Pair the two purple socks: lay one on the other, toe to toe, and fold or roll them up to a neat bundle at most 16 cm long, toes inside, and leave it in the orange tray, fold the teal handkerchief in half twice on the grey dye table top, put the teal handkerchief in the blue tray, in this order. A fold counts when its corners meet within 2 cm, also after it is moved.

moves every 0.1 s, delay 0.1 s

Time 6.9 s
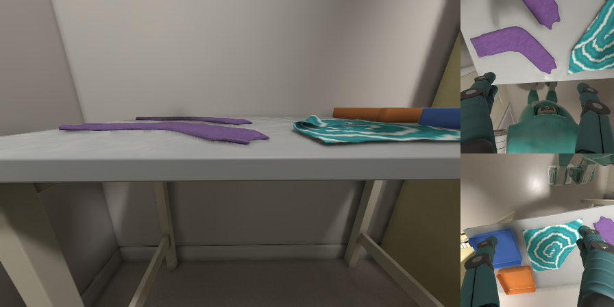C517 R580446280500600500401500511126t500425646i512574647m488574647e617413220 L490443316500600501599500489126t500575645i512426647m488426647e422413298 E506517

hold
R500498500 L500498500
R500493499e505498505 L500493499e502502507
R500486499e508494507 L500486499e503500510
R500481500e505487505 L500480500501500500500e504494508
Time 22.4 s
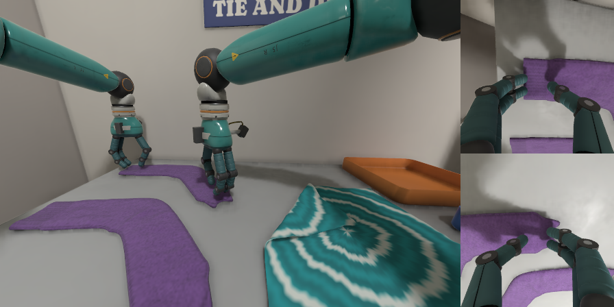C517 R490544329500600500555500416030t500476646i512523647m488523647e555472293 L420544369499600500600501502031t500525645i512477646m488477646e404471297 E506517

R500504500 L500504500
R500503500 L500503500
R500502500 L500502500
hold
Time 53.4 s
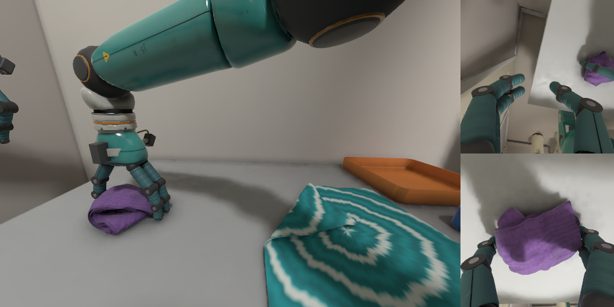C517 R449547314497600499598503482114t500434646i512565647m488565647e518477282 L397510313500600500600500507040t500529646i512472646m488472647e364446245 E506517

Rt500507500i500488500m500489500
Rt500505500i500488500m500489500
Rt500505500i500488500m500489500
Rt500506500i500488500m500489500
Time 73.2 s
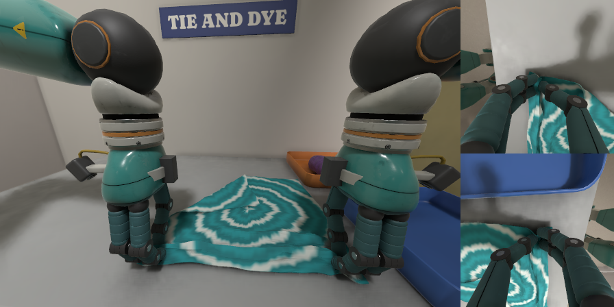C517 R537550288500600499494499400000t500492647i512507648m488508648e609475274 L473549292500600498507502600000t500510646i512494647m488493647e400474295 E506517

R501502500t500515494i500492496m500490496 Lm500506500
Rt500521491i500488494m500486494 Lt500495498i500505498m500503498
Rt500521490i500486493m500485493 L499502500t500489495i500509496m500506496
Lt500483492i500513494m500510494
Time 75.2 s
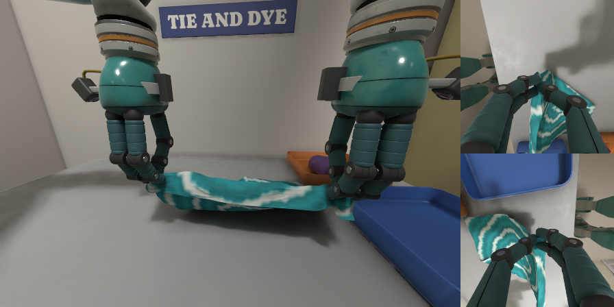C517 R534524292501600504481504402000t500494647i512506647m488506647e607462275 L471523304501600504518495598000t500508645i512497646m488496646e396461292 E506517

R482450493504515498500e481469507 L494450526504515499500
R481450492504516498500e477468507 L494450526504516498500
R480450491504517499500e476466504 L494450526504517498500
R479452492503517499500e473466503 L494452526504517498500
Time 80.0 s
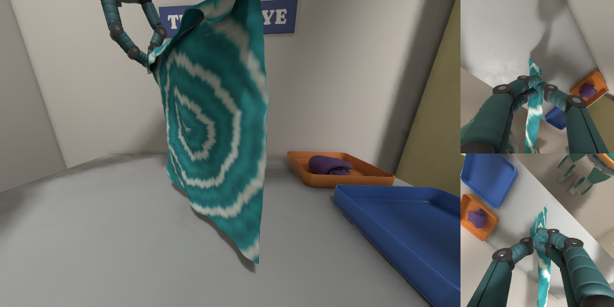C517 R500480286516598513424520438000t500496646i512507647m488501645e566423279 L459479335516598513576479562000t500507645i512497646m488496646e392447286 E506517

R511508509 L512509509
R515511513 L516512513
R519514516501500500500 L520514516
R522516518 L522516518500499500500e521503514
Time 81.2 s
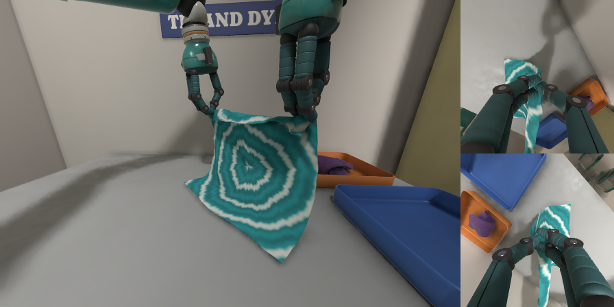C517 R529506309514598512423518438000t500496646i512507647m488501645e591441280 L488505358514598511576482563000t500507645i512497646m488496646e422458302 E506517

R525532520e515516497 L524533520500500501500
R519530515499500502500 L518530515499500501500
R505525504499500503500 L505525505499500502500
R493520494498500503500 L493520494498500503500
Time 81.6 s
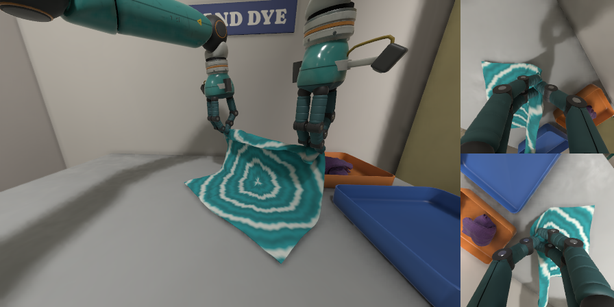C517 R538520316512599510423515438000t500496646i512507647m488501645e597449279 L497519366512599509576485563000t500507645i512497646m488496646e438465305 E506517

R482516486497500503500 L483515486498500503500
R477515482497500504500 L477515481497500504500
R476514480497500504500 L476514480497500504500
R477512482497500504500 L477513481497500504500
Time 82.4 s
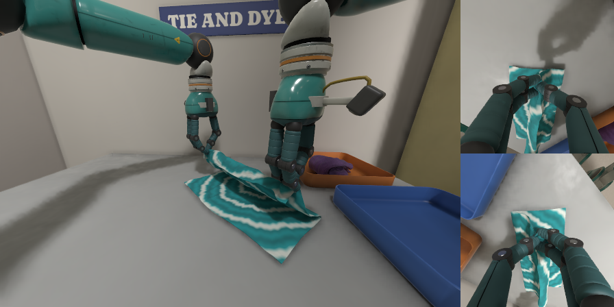C517 R524531305504600503422504437000t500496646i512507647m488501645e593457284 L483530354503600503577496563000t500508645i512497646m488496646e424470304 E506517

R500500500
L501500500499500501500
hold
L500500500500500500500
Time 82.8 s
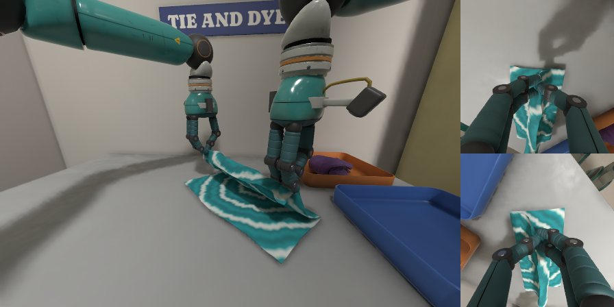C517 R523531304503600503422504437000t500496646i512507647m488501645e593457284 L483530354503600502577497563000t500508645i512497646m488496646e424470304 E506517

hold
hold
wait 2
R500505498499499500500 L500504498
R500511496499498501500 L499510496499501501500
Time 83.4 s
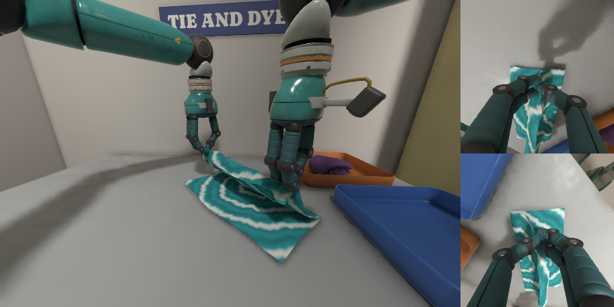C517 R523531304503600503422504437000t500496646i512507647m488501645e593457283 L483530354503600502577496563000t500508645i512497646m488496646e424470304 E506517

R500519493499497501500 L498519494498502502500
R501525491498496502500 L499525492498503502500
R500527490498496502500e503514500 L498527490498503502500
R500526491498497502500e501512500 L497525491498503502500
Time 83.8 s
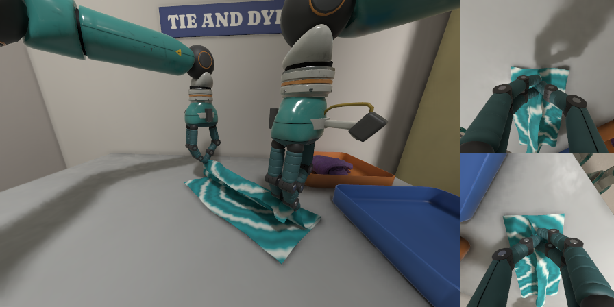C517 R523538302501600500425501434000t500496646i512507647m488501645e594462284 L482538351501600500579499561000t500508645i512497646m488496646e424473304 E506517

R498522493499497501500 L497521493
R497518496 L497517496500501501500
R497512498 L497512498500501500500
R499507498 L498508499
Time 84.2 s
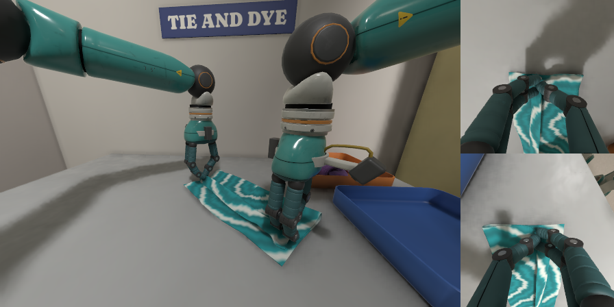C517 R523549299499600499428499431000t500496646i512507647m488501645e593468284 L481547348498600499581502559000t500508645i512497646m488496646e423478303 E506517

R500503499 L499503499
hold
R500501500499499500500
hold
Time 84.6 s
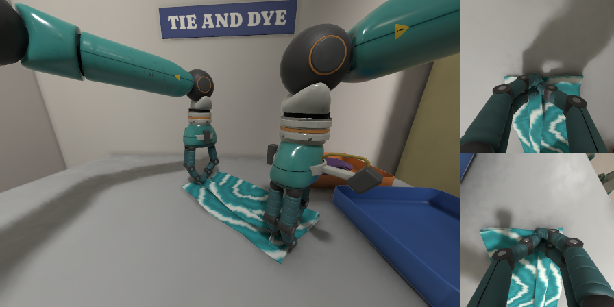C517 R522550298499600499428499431000t500496645i512507647m488501645e593469285 L481549348499600499581502558000t500507645i512497646m488496646e423479303 E506517

R500501500500500500500
hold
hold
R500502500 L499503500
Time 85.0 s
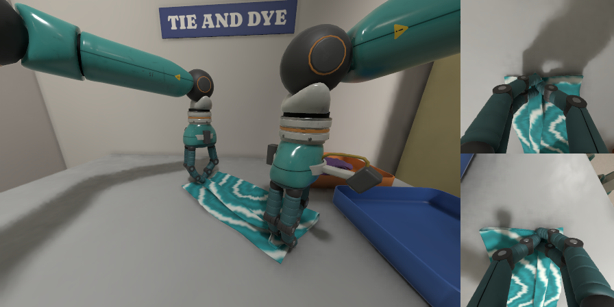C517 R522550298499600499428498431000t500497645i512507647m488501645e593469284 L481549348499600499581502558000t500507645i512497646m488496646e423479303 E506517

R500503500 L499504500m500511495
R499503499t500509494i500491495m500497498 L498504499t500491496i500506497m500506497
R498503498t500502498i500496498m500502500 L497504498t500498499i500499499m500499499
R497503497t500487500i500509499m500514501 L496504498t500512501i500485501m500486501
R497503497t500494501i500503500m500508502 L495504497t500505501i500492501m500493501
R497502497t500485501i500511500m500517503 L496503497t500514501i500486500m500485501
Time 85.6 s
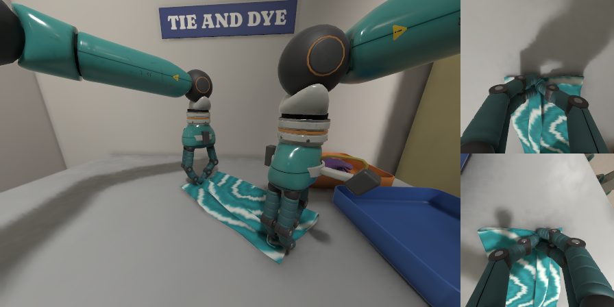C517 R521551297499600499428498431000t500492644i512510646m488507645e592469285 L480549347499600499581502558005t500511644i512488646m488489646e421479303 E506517

R498501498t500488501i500507500m500512502 L497502498t500510502i500495500m500490501
R499499499t500479501i500513500m500521501 L498500499t500519501i500489500m500482500
R500495500t500476500i500513500m500525500 L499496500t500522501i500489500m500481500
R500491500500501500500t500481500m500523500 L500492500500499500500t500520501i500491500m500486500
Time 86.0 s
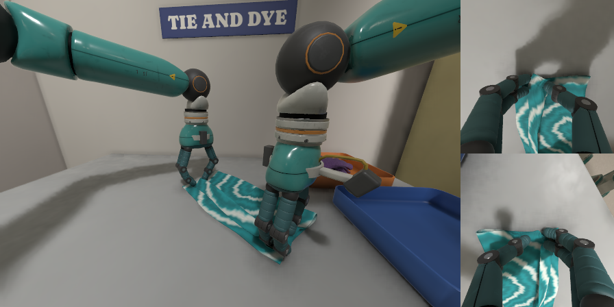C517 R520550297499600499428498431028t500476645i512520646m488522646e591469285 L479549347499600499581502559029t500524645i512480646m488476646e420478303 E506517

R500488502501502500500t500497500i500505500m500507500 L500489499501496500500t500508500m500498500
R499483508501499500500t500505501m500496501 L497484496501490500500t500496500m500504500
R498479515500493499500t500507501m500492501 L495481491501484499500t500492500m500505500
R498480526501483499500 L493481486501477499500
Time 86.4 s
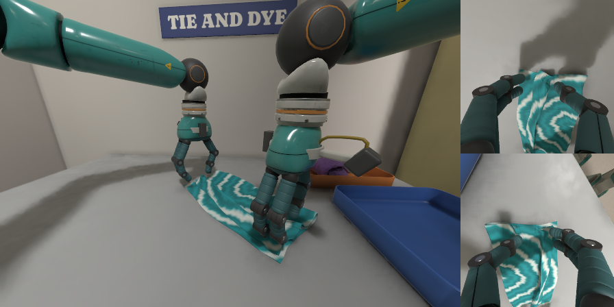C517 R520544299499600500429499430045t500468645i512527646m488532647e592466285 L478543345499600500574501567045t500534645i512473646m488470646e418476302 E506517

R497483535501475500500 L491484481500472499500m500502500
R497485539500471501500m500498500 L490485479499470499500
R496485540500469501500t500505500i500496500m500496500 L490486478499469500500t500496500i500504500m500504500
R494486539501468500500t500503499i500498500m500498499 L492487479499468500500t500495500m500504500e484488493
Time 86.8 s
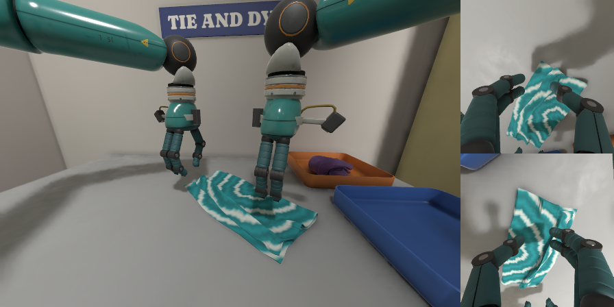C517 R519535316498600499465499406038t500472646i512526646m488527647e587463287 L473535336501600500535500594038t500528645i512473646m488473646e408471299 E506517

R492489537501468500500t500508498i500494499m500494499 L495488482500468500500t500499500i500501500m500500501
R487493532501469501500t500502500i500499500m500498500 L499492486500469499500t500496499i500503499m500503499
R482496529501469501500t500507499i500496499m500495499 L504496490500469499500t500498500i500501500m500502500
R479498527501468500500t500498501i500501501m500501501 L508498492499469499500t500495499i500504499m500505499
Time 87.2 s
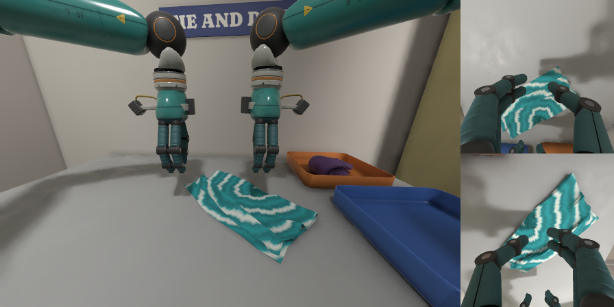C517 R514532329498600499505499400029t500477645i512523646m488523646e580464289 L472531330502600501494499600032t500525645i512476646m488475646e404467297 E506517

R477498525501468500500t500498501i500500501m500500501 L510498493500469500500t500490497i500508498m500508498
R477499523501470501500 L510499494500470500500t500501501i500500501m500500501
R479499522500473501500 L509500494500472499500m500498501
R485500517500479500500 L507500495500479499500
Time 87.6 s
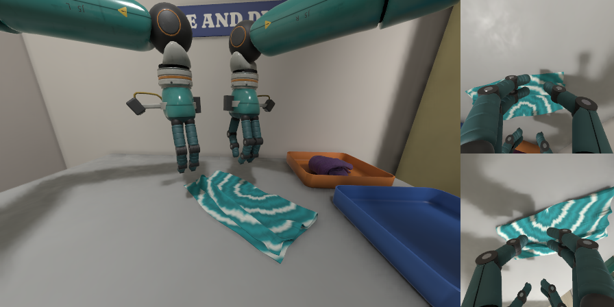C517 R504531340497600498549499413030t500476646i512523647m488523647e565466292 L476531327502600501451500587023t500520644i512480646m488479646e405467298 E506517

R490500511501486500500 L504500497500486500500i500498500
R495500505501493500500 L502500499500493500500t500501500
hold
L500500500
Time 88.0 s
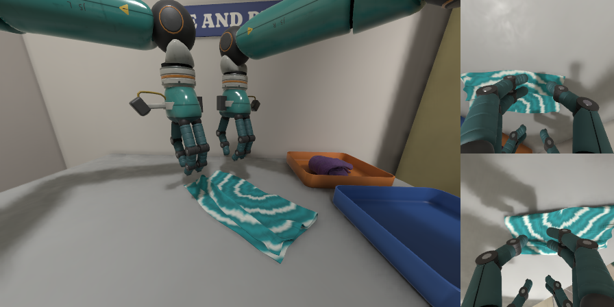C517 R501531344498600497564499423030t500476646i512523647m488523647e555467293 L478530326503600502436500577029t500524646i512477646m488478647e406467298 E506517

hold
B501500500
B509502500
B522506500
B533509500
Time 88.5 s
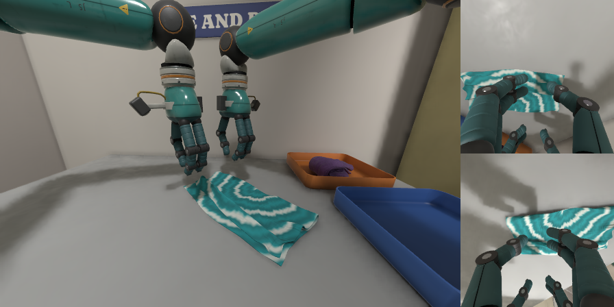C517 R500529344498600498565500424030t500476646i512523647m488523647e555466294 L477529326503600502436500576030t500524646i512477646m488478647e406466297 E506517

B533510500
B522507500
hold
hold
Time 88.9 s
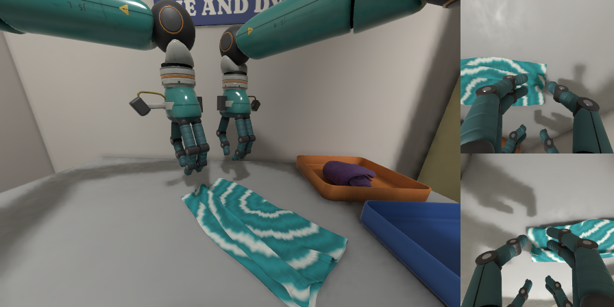C517 R497533346498600497564499424030t500476646i512523647m488523647e552469294 L475532327503600501436501577030t500524646i512477646m488478647e403469298 E506517

hold
hold
R500502503
hold
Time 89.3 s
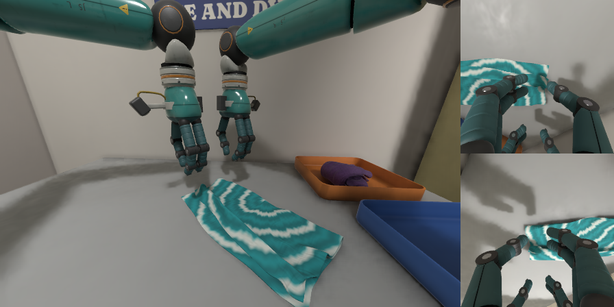C517 R502530343498600497564499423030t500476646i512523647m488523647e556466291 L479529324503600502436500577030t500524646i512477646m488478647e407466297 E506517

hold
hold
hold
R499504499498500501500 L501504502501500498500
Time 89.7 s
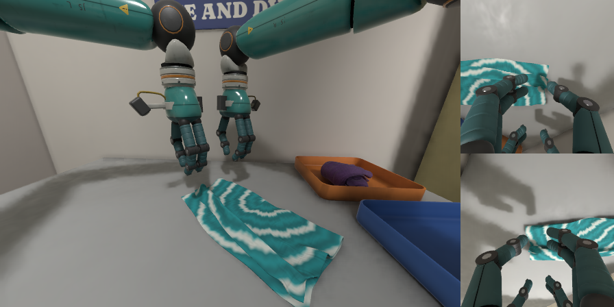C517 R502530343498600497564500423030t500476646i512523647m488523647e556466291 L479529324503600502436500577030t500524646i512477646m488478647e407466297 E506517

R497509497495500503500 L503508502502501496500
R494516495491500506500 L506515504503502493500
R493521493489501508500 L508521506505502491500
R493524493489501508500 L508524507505502491500
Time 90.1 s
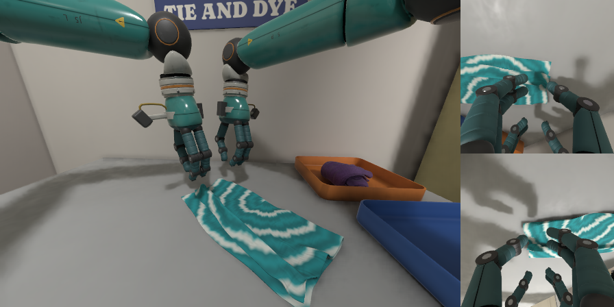C517 R500534341491599488564496423030t500476646i512523647m488523647e554469291 L482534326511599505438502578030t500524646i512477646m488478647e406469296 E506517

R493524493490500507500 L508523506504502492500
R494522494494500505500 L506520505503501495500
R495519496 L504518503501501497500
R497513498499500501500 L502513502
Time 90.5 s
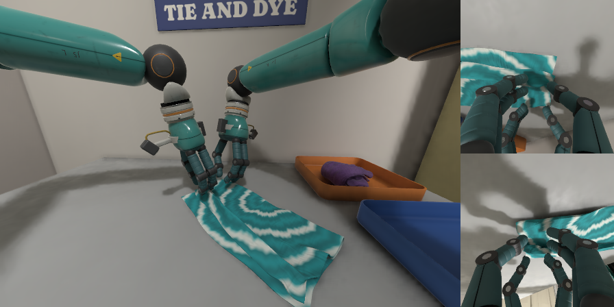C517 R497544338482595476564493423030t500476646i512523647m488523647e550478290 L485543328520597510440504580030t500524646i512477646m488478647e404475295 E506517

R498508499 L501508501
R499504499500500500500 L501503500
hold
hold
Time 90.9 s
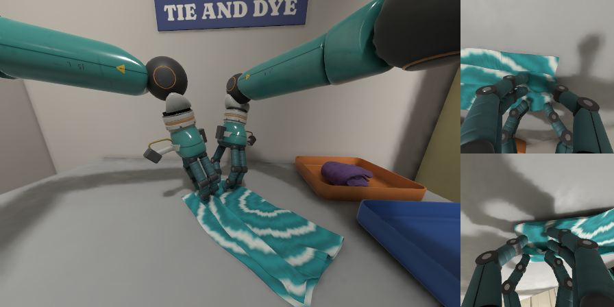C517 R496547337482595476564493423030t500476646i512523647m488523647e548480290 L485546329521597510440505580030t500524646i512477646m488478647e404478295 E506517

L500500500
hold
hold
hold
R499499500
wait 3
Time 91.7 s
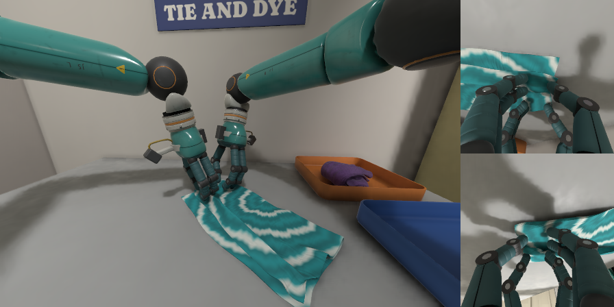C517 R496547337482595476564493423030t500476646i512523647m488523647e548480290 L485546329521597510440505580030t500524646i512477646m488478647e404478295 E506517

R500501500
R500502499 L500501500
R500502499 L500502500
R500502500 L500502500
L500502501
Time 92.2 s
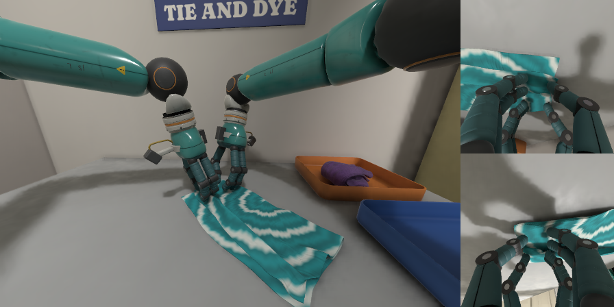C517 R496548337482595476564493423030t500476646i512523647m488523647e549481290 L486547329521597510440505580030t500524646i512477646m488478647e404478295 E506517

hold
R500501500
hold
R500500500 L500500500
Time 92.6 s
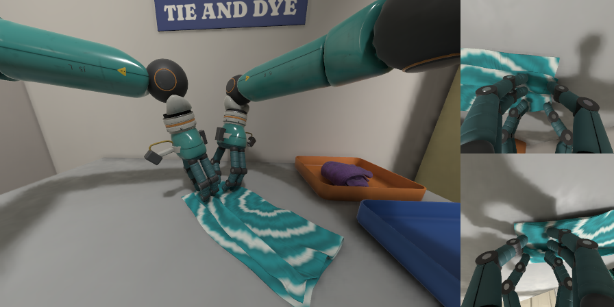C517 R496548337482595476564493423030t500476646i512523647m488523647e548481290 L486547329521597510440505580030t500524646i512477646m488478647e404478295 E506517

hold
R500500500
R500501500 L500501500
R500502499
R499503499 L501502500
hold
Rt500499500
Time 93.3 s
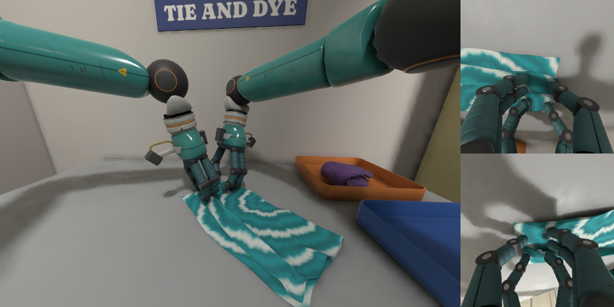C517 R496548337482595476564493423029t500477646i512523647m488523647e549481290 L486547329521597510440505580029t500524646i512477646m488478647e405478295 E506517

hold
Li500499501
Ri500501500
L499501500
L498502499500499501500
L497502497499498501500
L495502496499497502500
R500501500t500498501 L494503495499497502500
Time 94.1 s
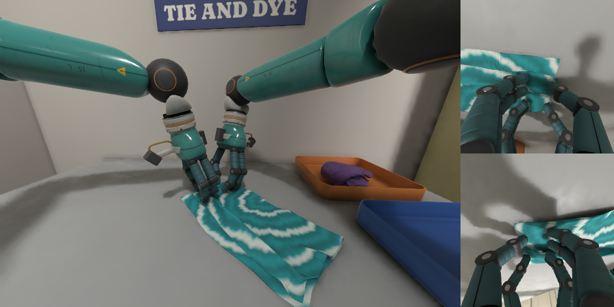C517 R496548337482595476564493423030t500477645i512523647m488523647e548481290 L485547328520598509439505579029t500524646i512477647m488478647e404478295 E506517

R500502500 L494503494498496502500
L493503494498496503500
L493503494498496503500m500499500
L493504494498496503500i500498501
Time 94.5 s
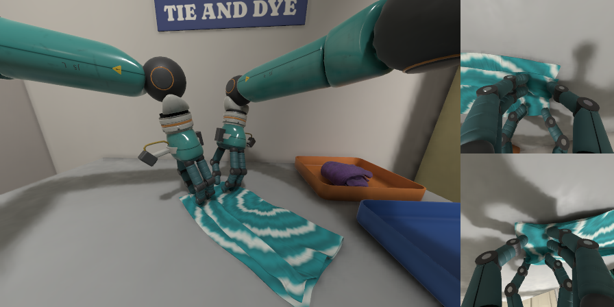C517 R496548337482595476564493423030t500476645i512523647m488523647e548481290 L483547326516598509434504575029t500524646i512478647m488477647e404478294 E506517

L493504494498497502500
Rt500498500 L493504494498497502500
L494504495498498502500
Lm500501500
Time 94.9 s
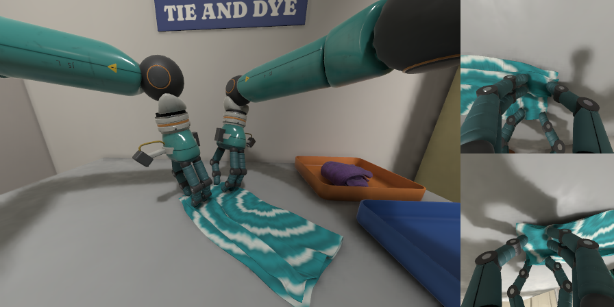C517 R496548337482595476564493423030t500476645i512523647m488523647e548481290 L480547324514599507430505572030t500524645i512478647m488476647e403477294 E506517

Li500498500
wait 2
L497503498t500501500i500498501
L497503498499500501500m500501500
Rt500499501 L497503497499501502500
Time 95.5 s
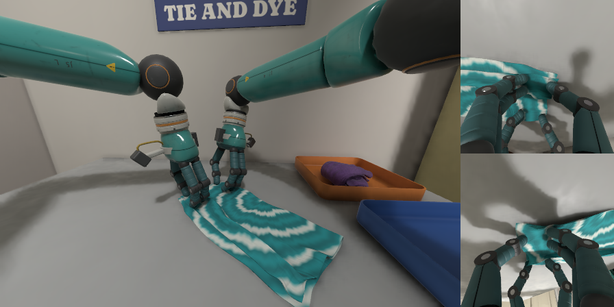C517 R496549337482595476564493423031t500476645i512523646m488523647e548481290 L480547324513599507430504572030t500524645i512477647m488477647e402477294 E506517

L496503496499502502500
L495503495499502502500
R501503500 L494503495499502503500
L495503495499503503500
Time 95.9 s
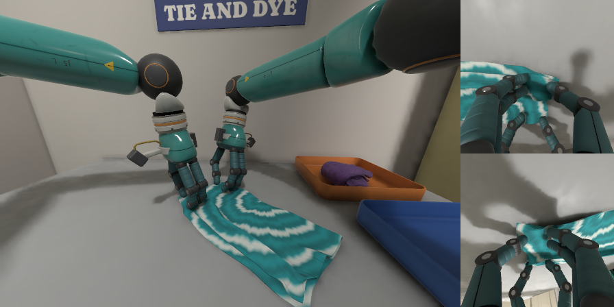C517 R496548337482595476564493423030t500476646i512523647m488523647e548481290 L478547322511599506432504573030t500524645i512476647m488477646e402477294 E506517

L496503497
L497503498499501501500
Lm500499500
Li500499500
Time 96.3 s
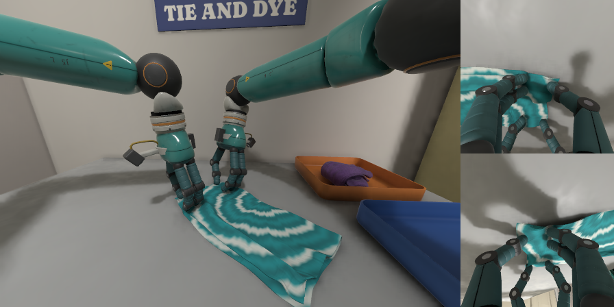C517 R496548337481595476564493423030t500476646i512523646m488523647e549481290 L477547321509599504433503574030t500524645i512476647m488478646e402476294 E506517

hold
Lt500500501i500500501
Li500500501
R501502501500500499500
R502502501502500498500
R503503502504500496500 L499503499
R505503503506500495500 Lt500501500
R507503504507500494500 L499502499
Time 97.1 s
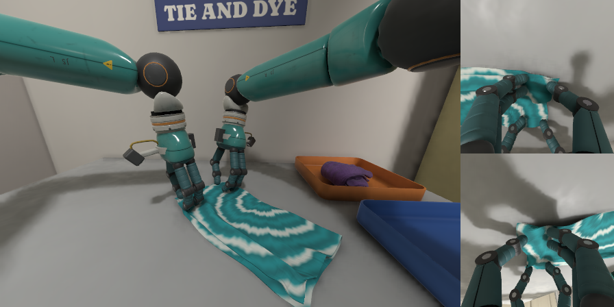C517 R496549337484596479564494423030t500476646i512523647m488523647e550480290 L477547321509599504433503575030t500524646i512477647m488477647e402476294 E506517

R508503505507501493500
R507503504506500494500
R505503503505500496500
R504503502503500497500t500499500 L500503500
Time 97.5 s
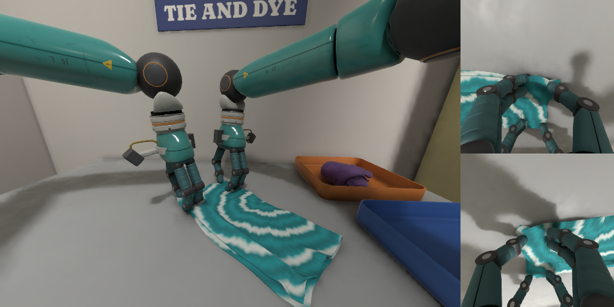C517 R498549338492599489564496423030t500476646i512523647m488523647e553478291 L477547321509599504433503575031t500524646i512477647m488477647e402476294 E506517

R503503502
Li500500499
hold
hold
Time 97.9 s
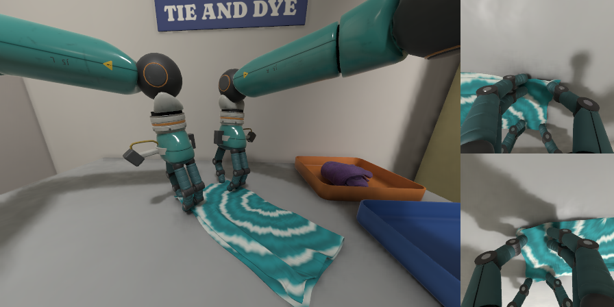C517 R499549339494599491564497423031t500476645i512523646m488523647e554478291 L477548321509599505433503575030t500524646i512477646m488477647e402476294 E506517

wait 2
R501501500i500501501 L500500499
R501498500 L500497500
R501492500 L500492501499501501500
R500487500 L501487502
R499485499t500501500i500499500 L504486503499502502500t500499499
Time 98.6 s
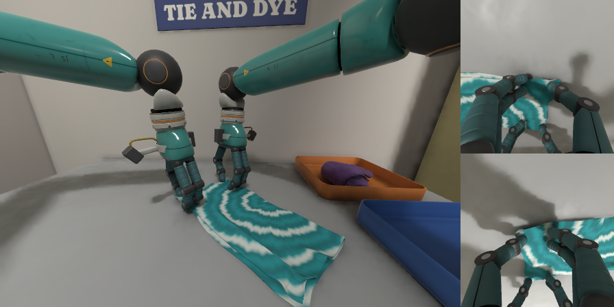C517 R499547339494599491564497423031t500475646i512524647m488523647e554476291 L477546321508600504434503575031t500525646i512477646m488477647e402475294 E506517

R499487498 L505488505499502502500
R500490498500501500500 L504491505499502502500
R500494499i500500499 L502494504499501502500
L501497502499501501500
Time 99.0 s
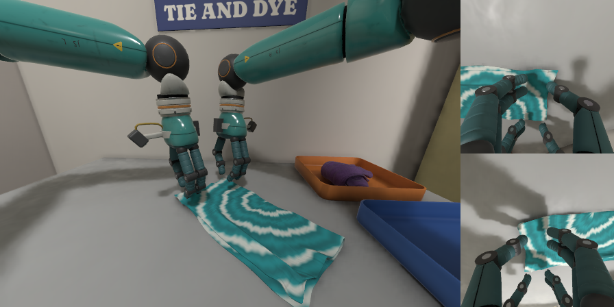C517 R499541338494599491563497423030t500476646i512523647m488523647e555473291 L478541323506600502436502577030t500524645i512477646m488477647e405473296 E506517

hold
hold
hold
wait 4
R500503499 L501502500
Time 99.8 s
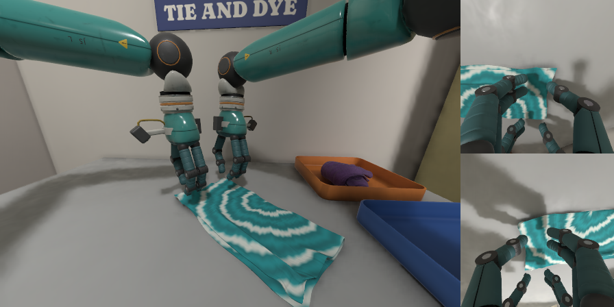C517 R499541338494599491563497422030t500476646i512523646m488523647e555473291 L479540323505600502437502577030t500524645i512477646m488477647e406473296 E506517

R500507499 L501506500501500499500
R499511499499500500500 L502511499
R498514499 L503515499502500498500
R498515499499499499500 L503515500
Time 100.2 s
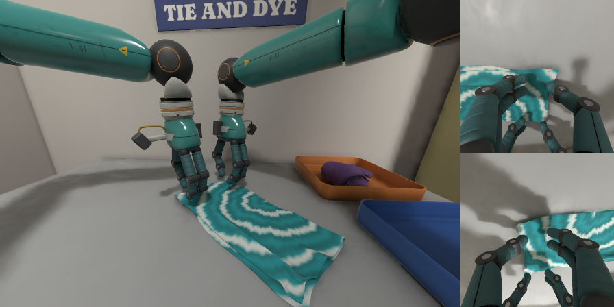C517 R499544338494599490563496423030t500476646i512523646m488523647e555474291 L480543323506600503437502577030t500524645i512477646m488477647e406474296 E506517

R499512500 L502513499501500499500
R499508500 L501508500501500499500
R499506500 L501505500
R499504499 L500504500t500501501
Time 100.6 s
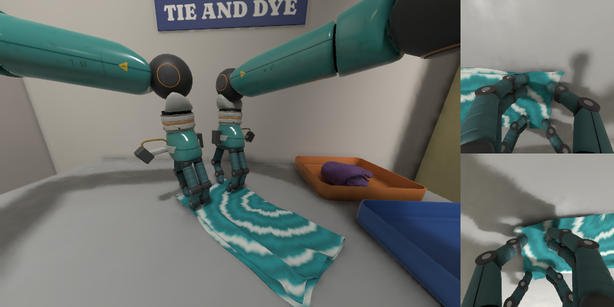C517 R498549338495599490564495423030t500476645i512523646m488523647e553477291 L480547323508600504437501577030t500524645i512477646m488477647e406477296 E506517

R500504499 Li500500501
R500504499499500500500 Lt500499500i500500501m500502500
Rt500498500 Lt500495499i500503500m500505499
Rt500498501 Lt500494498i500504499
Lt500496499i500503500
